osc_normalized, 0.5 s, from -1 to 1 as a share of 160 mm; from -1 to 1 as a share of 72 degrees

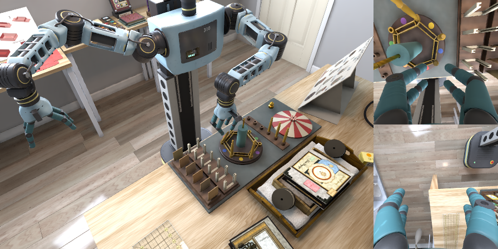R 215 -671 326, 0 0 -100, 0 100 0, 112, tips 19 -66 131, 19 66 131, -19 66 131, -19 -66 131. L 409 -89 143, 0 0 -100, -5 -100 0, 32, tips 19 24 131, 19 -24 131, -19 -24 131, -19 24 131. Base. Camera 932 -556 870, -62 34 -71, 54 84 -7

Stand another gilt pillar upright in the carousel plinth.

[0.000, 0.000, 0.000, 0.000, 0.000, 0.000, -1.00, 0.000, 0.000, 0.000, 0.000, 0.000, 0.000, 0.000, 0.000, 0.000, 0.000, 0.000, 0.000, 0.001, -0.006, -0.089, 0.000, 0.000, 0.000, 0.41, 0.000, 0.000, 0.000, 0.000, 0.000, 0.000, 0.000, 0.000, 0.000, 0.000, 0.000, 0.000, 0.000, 0.000, 0.000]
